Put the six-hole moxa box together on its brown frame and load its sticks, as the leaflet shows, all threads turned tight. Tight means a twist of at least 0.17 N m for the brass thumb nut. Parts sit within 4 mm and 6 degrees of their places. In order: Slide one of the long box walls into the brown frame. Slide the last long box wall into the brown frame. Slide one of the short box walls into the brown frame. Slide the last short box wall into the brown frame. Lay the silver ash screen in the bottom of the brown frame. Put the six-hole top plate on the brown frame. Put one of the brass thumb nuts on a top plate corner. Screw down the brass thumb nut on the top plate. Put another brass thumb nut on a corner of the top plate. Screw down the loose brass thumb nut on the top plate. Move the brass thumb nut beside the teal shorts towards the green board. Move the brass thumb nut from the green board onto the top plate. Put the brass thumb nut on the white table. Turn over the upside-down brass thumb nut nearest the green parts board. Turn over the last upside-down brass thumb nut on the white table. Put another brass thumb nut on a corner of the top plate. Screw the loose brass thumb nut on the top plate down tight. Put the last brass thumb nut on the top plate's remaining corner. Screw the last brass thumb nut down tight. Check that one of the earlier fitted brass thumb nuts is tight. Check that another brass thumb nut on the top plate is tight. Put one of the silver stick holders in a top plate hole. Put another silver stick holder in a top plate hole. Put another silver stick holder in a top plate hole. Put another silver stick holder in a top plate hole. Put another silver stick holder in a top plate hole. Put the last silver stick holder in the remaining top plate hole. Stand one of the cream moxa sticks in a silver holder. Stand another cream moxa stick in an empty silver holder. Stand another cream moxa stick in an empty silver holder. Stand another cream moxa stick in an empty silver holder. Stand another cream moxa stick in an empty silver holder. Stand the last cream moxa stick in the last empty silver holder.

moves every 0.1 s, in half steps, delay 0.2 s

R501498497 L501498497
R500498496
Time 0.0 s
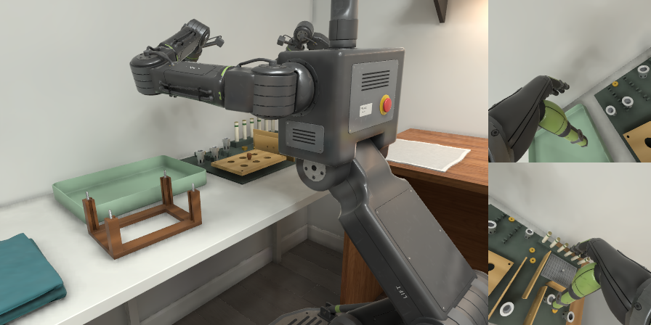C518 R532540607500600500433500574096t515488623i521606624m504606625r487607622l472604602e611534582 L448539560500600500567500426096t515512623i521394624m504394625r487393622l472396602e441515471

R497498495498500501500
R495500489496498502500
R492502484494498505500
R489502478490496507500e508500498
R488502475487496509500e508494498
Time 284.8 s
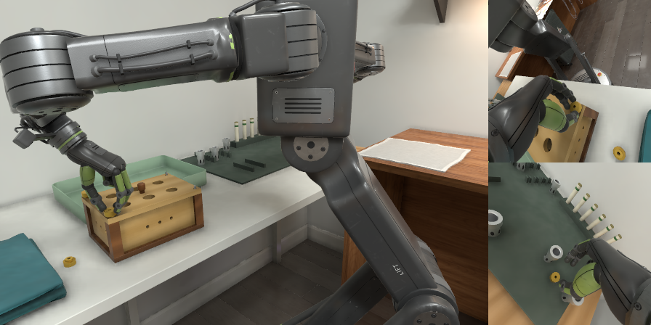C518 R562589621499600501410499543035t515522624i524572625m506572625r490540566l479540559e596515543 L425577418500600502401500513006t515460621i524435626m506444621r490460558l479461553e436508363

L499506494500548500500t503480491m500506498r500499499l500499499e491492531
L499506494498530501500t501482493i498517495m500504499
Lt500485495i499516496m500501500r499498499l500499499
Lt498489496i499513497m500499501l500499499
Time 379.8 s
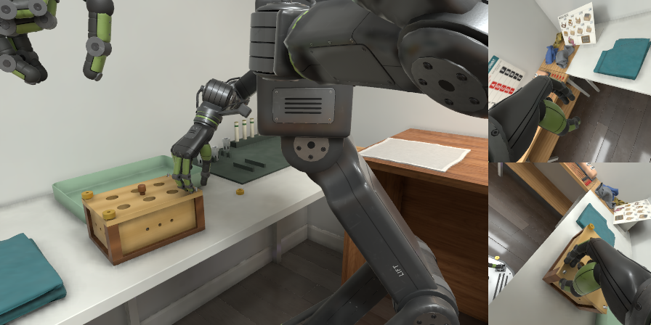C518 R466577446499600499435499424031t515524625i523570626m506570625r490540566l479539559e487541541 L456504332499600500599501513034t515477624i523429626m506429625r490460566l478461560e537500311

R499492503500442500500
R499498503500418500500
R499498503500412500500
R496496502499410498500
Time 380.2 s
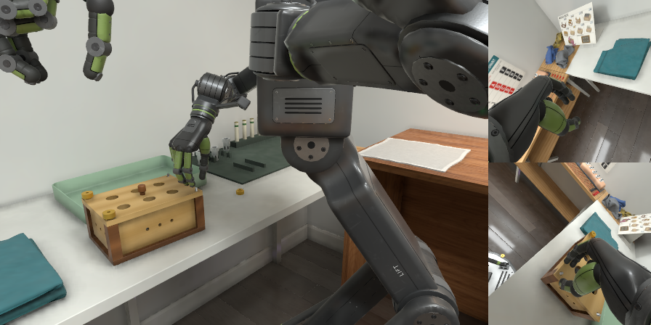C518 R466574446499600499452499412031t515524625i523570626m506570625r490540566l479539559e485535544 L456504332499600500599501513034t515477624i523429626m506429625r490460566l478461560e537500311

R498498501499408498500e464476473
R498498501499408498500
R500498500499408498500
R500496500500408500500
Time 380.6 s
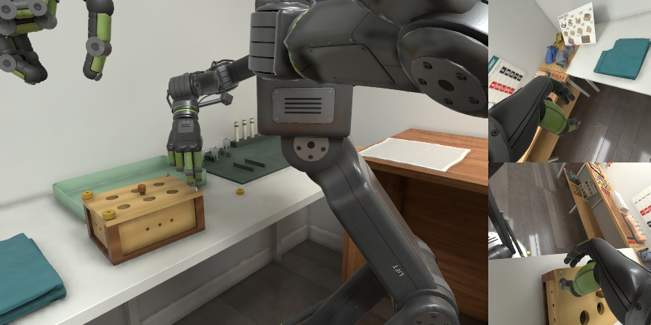C518 R465573446499600500518500402031t515524625i523570626m506570625r490540566l479539559e478526542 L456504332499600500599501513034t515477624i523429626m506429625r490460566l478461560e537500311

R501498502500408500500
R499498503500410500500
R500498500500410500500
R500498500502430499500
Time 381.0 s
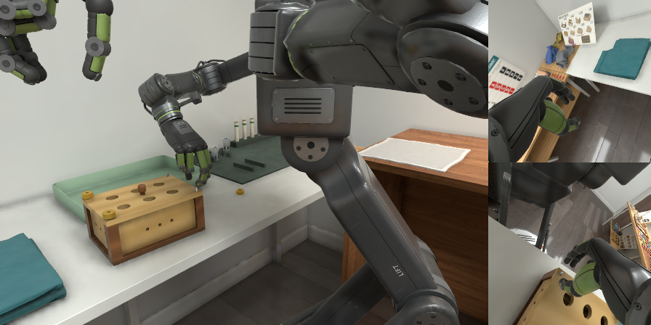C518 R465573446499600499576500435031t515524625i523570626m506570625r490540566l479539559e470525529 L456504332499600500599501513034t515477624i523429626m506429625r490460566l478461560e537500311

R501500502502468499500
R502500504501492502500
hold
R501498502500500500500
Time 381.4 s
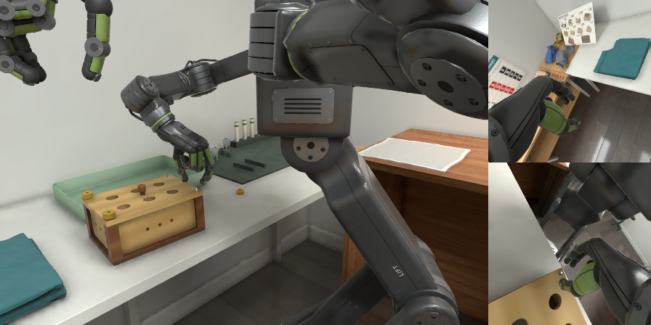C518 R465573445500600499598500479031t515524625i523570626m506570625r490540566l479539559e464524518 L456504332499600500599501513034t515477624i523429626m506429625r490460566l478461560e537500311

hold
hold
hold
hold
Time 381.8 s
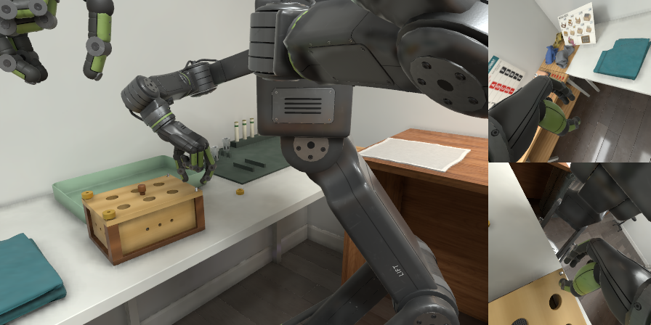C518 R465573446499600499598501479031t515524625i523570626m506570625r490540566l479539559e464524517 L456504332499600500599501513034t515477624i523429626m506429625r490460566l478461560e537500311

R504498503
Re497492499
hold
R500498500
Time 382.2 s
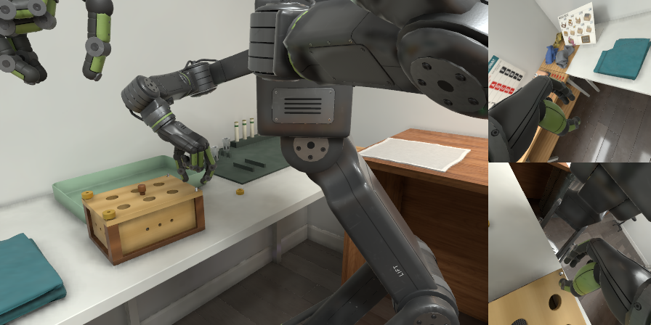C518 R465573446499600499598501479031t515524625i523570626m506570625r490540566l479539559e464524518 L456504332499600500599501513034t515477624i523429626m506429625r490460566l478461560e537500311

hold
R501500502
R501508502
R501514502
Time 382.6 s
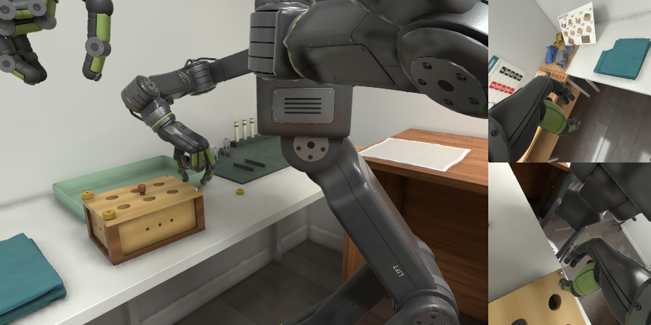C518 R465573445499600499598501479031t515524625i523570626m506570625r490540566l479539559e464523517 L456504332499600500599501513034t515477624i523429626m506429625r490460566l478461560e537500311

R503518501
R503518501
R501510502
R501502502
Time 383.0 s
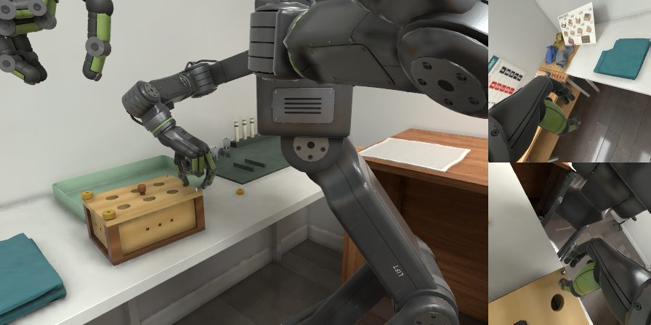C518 R465577445499600499598501479031t515524625i523570626m506570625r490540566l479539559e464525517 L456504332499600500599501513034t515477624i523429626m506429625r490460566l478461560e537500311

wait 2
R501500502
R501502502t500507500i500494500m500495500
hold
Rt500506500i500494500m500495500
